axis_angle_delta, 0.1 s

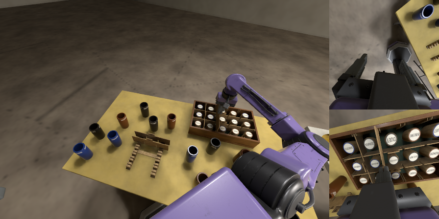R 381 -558 138, 1 -1 -100, -70 -71 0, 2. L 379 377 303, 0 0 -100, 0 -100 0, 94. Base. Head -29 49. Camera 118 -38 701, 58 -32 -75, -48 -87 0

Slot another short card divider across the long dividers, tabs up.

right position: 0.1 -0.1 -2.7; rotation: 0.59 0.80 -0.03 0.7; gripper: 0.0
left position: 0.0 0.0 0.0
base: 0.0 0.0 0.0
head: 0.1 0.0
